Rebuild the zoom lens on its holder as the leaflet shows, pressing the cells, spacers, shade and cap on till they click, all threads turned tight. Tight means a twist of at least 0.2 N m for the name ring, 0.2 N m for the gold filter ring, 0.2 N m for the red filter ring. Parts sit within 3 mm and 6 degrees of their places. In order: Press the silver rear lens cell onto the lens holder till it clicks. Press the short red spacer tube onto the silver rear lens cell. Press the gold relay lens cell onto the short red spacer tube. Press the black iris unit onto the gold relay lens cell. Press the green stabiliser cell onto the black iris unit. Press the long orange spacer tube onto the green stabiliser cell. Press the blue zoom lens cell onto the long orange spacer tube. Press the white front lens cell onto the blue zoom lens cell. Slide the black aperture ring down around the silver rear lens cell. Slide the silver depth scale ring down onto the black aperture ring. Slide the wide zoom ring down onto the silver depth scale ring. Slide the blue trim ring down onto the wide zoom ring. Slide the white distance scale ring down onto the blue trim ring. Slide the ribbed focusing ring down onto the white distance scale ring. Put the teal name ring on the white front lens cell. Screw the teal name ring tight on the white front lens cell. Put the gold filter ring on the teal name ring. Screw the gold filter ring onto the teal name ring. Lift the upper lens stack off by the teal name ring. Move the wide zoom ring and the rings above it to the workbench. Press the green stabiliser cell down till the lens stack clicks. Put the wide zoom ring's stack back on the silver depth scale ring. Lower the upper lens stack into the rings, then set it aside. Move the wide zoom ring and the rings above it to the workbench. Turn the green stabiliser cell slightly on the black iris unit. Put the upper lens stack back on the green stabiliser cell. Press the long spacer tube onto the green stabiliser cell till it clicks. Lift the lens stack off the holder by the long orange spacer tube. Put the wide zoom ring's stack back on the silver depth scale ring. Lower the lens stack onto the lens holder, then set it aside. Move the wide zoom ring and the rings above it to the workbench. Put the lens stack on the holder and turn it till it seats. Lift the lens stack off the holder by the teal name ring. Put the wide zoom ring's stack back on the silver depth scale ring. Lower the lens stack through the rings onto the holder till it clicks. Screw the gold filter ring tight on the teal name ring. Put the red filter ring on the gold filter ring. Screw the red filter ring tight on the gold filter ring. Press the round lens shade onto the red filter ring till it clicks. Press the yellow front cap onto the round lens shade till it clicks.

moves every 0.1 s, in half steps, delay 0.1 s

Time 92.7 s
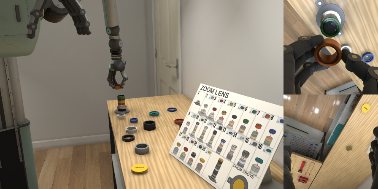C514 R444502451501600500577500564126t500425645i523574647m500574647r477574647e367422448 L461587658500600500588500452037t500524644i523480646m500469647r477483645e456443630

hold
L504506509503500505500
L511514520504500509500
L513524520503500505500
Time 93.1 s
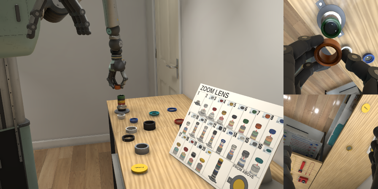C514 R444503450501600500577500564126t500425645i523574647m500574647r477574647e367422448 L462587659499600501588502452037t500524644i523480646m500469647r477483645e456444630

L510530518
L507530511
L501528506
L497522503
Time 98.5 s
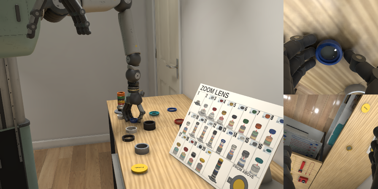C514 R444502451501600500577500564126t500425645i523574647m500574647r477574647e367422448 L483623615498600501581503441046t500531644i523468647m500467647r477467646e474476625

Lt500496501i500505500m500505500r500505500
Lt500493500i500508500m500508500r500508500
Lt500496500i500510500m500511500r500511500
Lt500501500i500505500m500499500r500506500
Lt500501500i500505500m500499499r500504500
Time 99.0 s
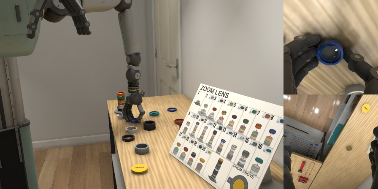C514 R444503451500600500577500564126t500425645i523574647m500574647r477574647e367422448 L483623615498600502581503441040t500528645i523475647m500471647r477474646e474476625

Lt500495499i500502500m500504499
Lt500483495i500507498m500511498r500506498
Lt500473490i500512496m500517496r500512496
Lt500471488i500513495m500520495r500513496
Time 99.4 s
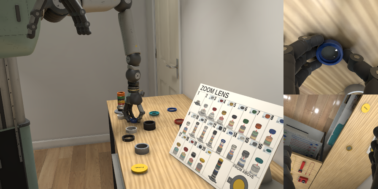C514 R444503451501600500577500564126t500425645i523574647m500574647r477574647e367422448 L483623615498600501581503441038t500526644i523481646m500470647r477480645e474476625

Li500513496m500523494
hold
Li500513496
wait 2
L495464503500500498500
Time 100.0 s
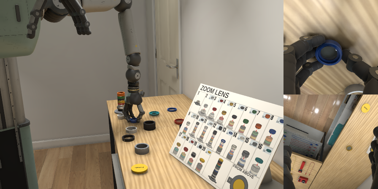C514 R444502451501600500577500564126t500425645i523574647m500574647r477574647e367422448 L483623615498600502581503441037t500525644i523482646m500470647r477481645e474476625

L491428513497500497500
L478410538497500497500e468414514
L465410560e462410511
L459410571e458412506
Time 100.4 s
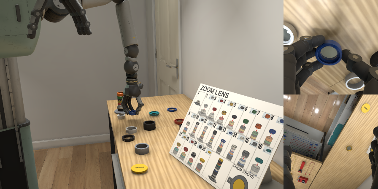C514 R444503451500600500577500564126t500425645i523574647m500574647r477574647e367422448 L481611619499600501581501441037t500525644i523482646m500470647r477481645e470463627

L456412576t500474490i500511496m500523493
L455420580
L452430585
L449448590
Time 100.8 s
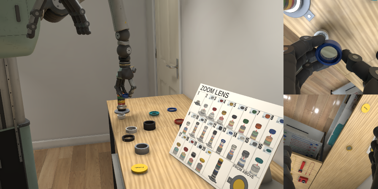C514 R444502451501600500577500564126t500425645i523574647m500574647r477574647e367422448 L472592636500600501581501441037t500525644i523482646m500470647r477481645e461444627

L449466588
L454480577e483500514
L467488559500500498500
L481494533
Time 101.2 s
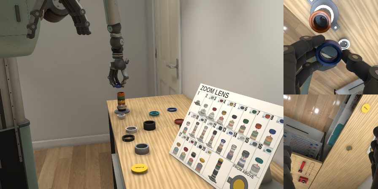C514 R444503451501600500577500564126t500425645i523574647m500574647r477574647e367422448 L463584653499600500581501441037t500525644i523482646m500470647r477481645e456439628

Lt500475490i500510496r500509497
hold
L498498499
L499500502500500502500
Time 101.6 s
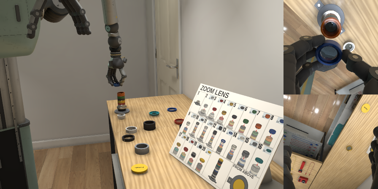C514 R444503451501600500577500564126t500425645i523574647m500574647r477574647e367422448 L460583658500600500581500441037t500525644i523482646m500470647r477481645e454440629

L505506511506500507500
L512512518509500510500
L517520519506500509500
L514526517
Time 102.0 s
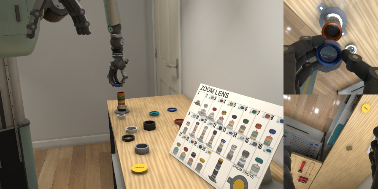C514 R444502451501600500577500564126t500425645i523574647m500574647r477574647e367422448 L462585660496600503581506441037t500525644i523482646m500470647r477481645e457442628

L509530510
L501528506
L497522503
L496516499
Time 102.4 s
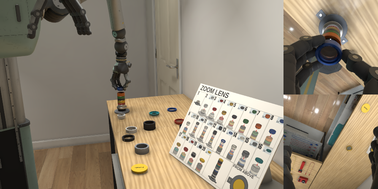C514 R444503451500600500577500564126t500425645i523574647m500574647r477574647e367422448 L465591663494600504581508441037t500525644i523482646m500470647r477481645e461448629

L498512499
L498510500
L498510500
L498512499
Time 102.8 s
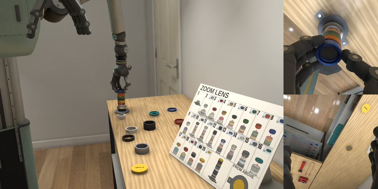C514 R444502451501600500577500564126t500425645i523574647m500574647r477574647e367422448 L465595663494600504581508441037t500525644i523482646m500470647r477481645e462452630

L497516497
L499518496
L499520496
L499522496t500473489i500512496m500520495r500511497
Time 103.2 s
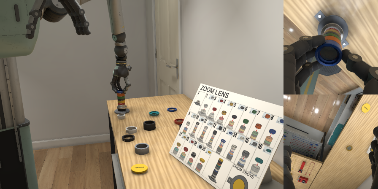C514 R444503450501600500577499564126t500425645i523574647m500574647r477574647e367422448 L465595663494600505581508441037t500524644i523482645m500470647r477481645e462453630

hold
hold
hold
L498508499t500486495i500506498m500511498r500506498
L496500501t500501500i500501500m500501500r500501500
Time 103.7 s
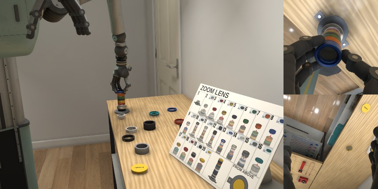C514 R444503450501600500577500564126t500425645i523574647m500574647r477574647e367422449 L465596663494600505581508442037t500524643i523482645m500470647r477481645e463453630

L496500501i500499500m500499500r500499500
L496500501
Lt500499500i500499500m500499500r500499500
Lt500501500i500499500m500499500r500499500
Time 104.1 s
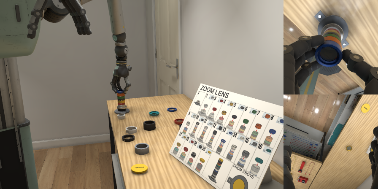C514 R444502451500600500577500564126t500425645i523574647m500574647r477574647e367422448 L465596663494600504581508441041t500526644i523481645m500468647r477480645e462453630

Lt500504500i500495500m500496500r500495500
Lt500506501i500489501m500496500r500490501
Lt500507501i500487501m500498500r500489501
Lt500504501i500492501r500494501
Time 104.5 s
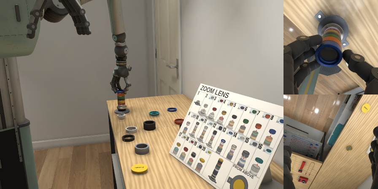C514 R444502451501600500577500564126t500425645i523574647m500574647r477574647e367422448 L465596663494600504581508441046t500529644i523476646m500465647r477475646e462453630

Lt500501501i500497501m500502500
L498492499500500498500t500502500i500498500m500499500r500498500
L497466497496500493500t500506500i500495500m500496500r500494500
L495440489493500489500t500507500i500493500m500494500r500493500
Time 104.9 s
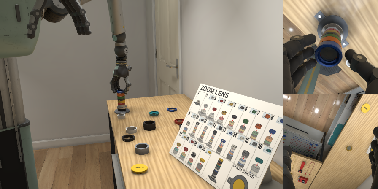C514 R444502451500600500577500564126t500425645i523574647m500574647r477574647e367422448 L465595663494600504581507441050t500533645i523468647m500465647r477469646e462452630

L494438458494498491500t500506500m500496500
L498454420m500499500e477442481
L499488400m500501500e492468485
L500524397
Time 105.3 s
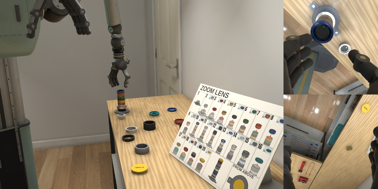C514 R444502451501600500577500564126t500425645i523574647m500574647r477574647e367422448 L464584654500600501581501442061t500539645i523462647m500461647r477462646e456439627

L499562418
L500590447
L497600470
L496594484
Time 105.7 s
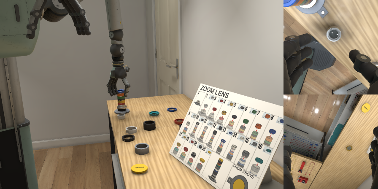C514 R444503450500600500577500564126t500425645i523574647m500574647r477574647e367422448 L465596636499600501581501442061t500540645i523462647m500461647r477462646e462448628

L496576493
L497556495
L495530497
hold
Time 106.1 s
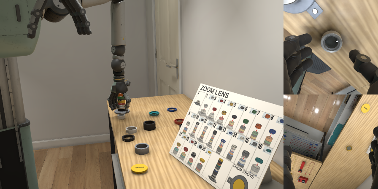C514 R444502451501600500577500564126t500425645i523574647m500574647r477574647e367422448 L465613633499600500581501442061t500540645i523462647m500461647r477462646e469465628

hold
L499498502500502500500
hold
hold
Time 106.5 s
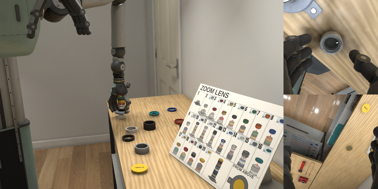C514 R444503451501600500577500564126t500425645i523574647m500574647r477574647e367422448 L465615633500600500581500442061t500540645i523462647m500461647r477462646e469466628

L502506500
L506514499500498498500t500498500i500502500m500502500r500502500
L503522497i500501500m500501500r500501500
L498526499t500492499i500504499m500504499r500504500
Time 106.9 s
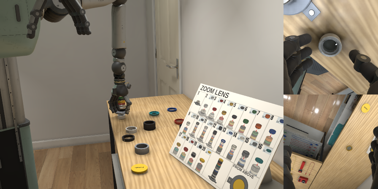C514 R444502451501600500577500564126t500425645i523574647m500574647r477574647e367422448 L466616633500600500581500442060t500540645i523462647m500462647r477462646e470468628

L496524501t500497500i500503500m500503500r500502500
L496520501t500497500i500502500m500502500
L498510500t500489498i500506499m500506499r500506499
Lt500499500i500501500m500501500r500501500
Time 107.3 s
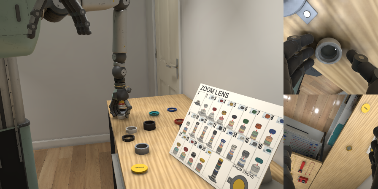C514 R444503451500600500577500564126t500425645i523574647m500574647r477574647e367422448 L466622633500600500581500442053t500535645i523465647m500465647r477465646e472474627

Lt500497500i500502500m500502500r500502500
hold
Lt500496500i500505500m500505500r500505500
Lt500493500i500508500m500508500r500508500
Lt500496500i500511500m500511500r500511500
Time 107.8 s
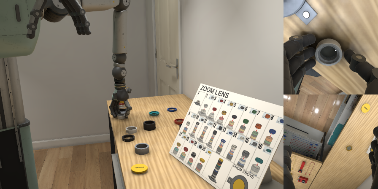C514 R444502451501600500577500564126t500425645i523574647m500574647r477574647e367422448 L466622633500600500581500442045t500531644i523468646m500468646r477468646e472474627

Lt500501500i500502500m500500501r500506500
Lt500490497i500502499m500505498r500502499
Lt500479493i500506498m500510497r500505498
Lt500471488i500512496m500516495r500510496
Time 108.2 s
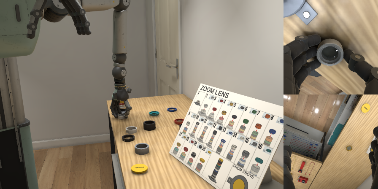C514 R444502451501600500577500564126t500425645i523574647m500574647r477574647e367422448 L466622633500600500581500442041t500529645i523475646m500470647r477477646e472474627

Lt500476490i500510497m500519495r500509497
Lt500476490i500511497m500525493r500512496
L496498501m500526493r500512497
hold
Li500509497r500511497
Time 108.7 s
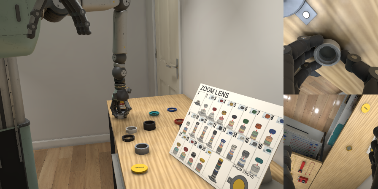C514 R444503451500600500577500564126t500425645i523574647m500574647r477574647e367422448 L466622633500600500581500442037t500522643i523480645m500468647r477479645e472474627

L498494500
L498470500
L496440501
L495412505e469414509
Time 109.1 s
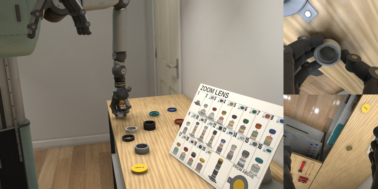C514 R444503451500600500577500564126t500425645i523574647m500574647r477574647e367422448 L466618633500600500581500442037t500523643i523480645m500468647r477479645e471472627

L494398508e459400508
L493394514e455398500
L492396520
L490404537
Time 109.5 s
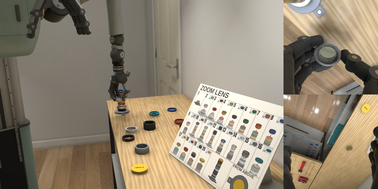C514 R444502451501600500577500564126t500425645i523574647m500574647r477574647e367422448 L465596636500600500581500442037t500523643i523480645m500468647r477479645e463450628

L485418559
L481444574498500500500
L480466581
L482482572
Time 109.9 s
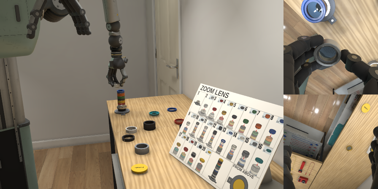C514 R444503450500600500577500564126t500425645i523574647m500574647r477574647e367422448 L462581649500600500581500442037t500523643i523480645m500468647r477479645e455436626

L484490555
L490494529
hold
hold
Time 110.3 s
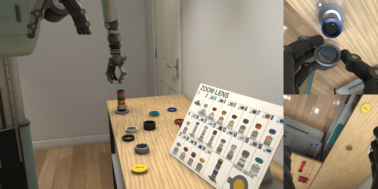C514 R444502451500600500577500564126t500425645i523574647m500574647r477574647e367422448 L460579659500600500581500442037t500523643i523480645m500468647r477479645e454437627

hold
L506504509505500503500
L516514517506502507500e515518501
L519522518503502505500
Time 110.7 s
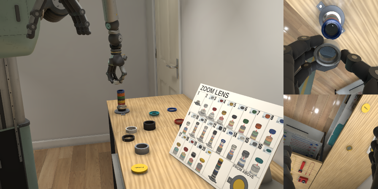C514 R444502451501600500577500564126t500425645i523574647m500574647r477574647e367422448 L461580660498600502581502442037t500523643i523480645m500468647r477479645e455437627

L516528517
L509528512
L503528505502500500500
L499520502
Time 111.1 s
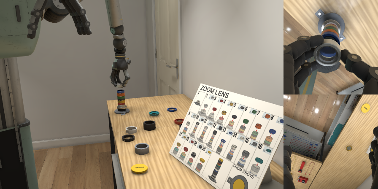C514 R444503451500600500577500564126t500425645i523574647m500574647r477574647e367422448 L465587663496600502581504441037t500523643i523480645m500468647r477479645e458443629

L498514499
L498512499
L496512501
L496510501
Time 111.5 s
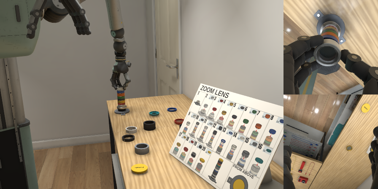C514 R444502451501600500577500564126t500425645i523574647m500574647r477574647e367422448 L465590663497600503581505441037t500523643i523480645m500468647r477479645e459447630

L498510499
L497512497
L499514496t500477491i500508498m500526492
L500514498
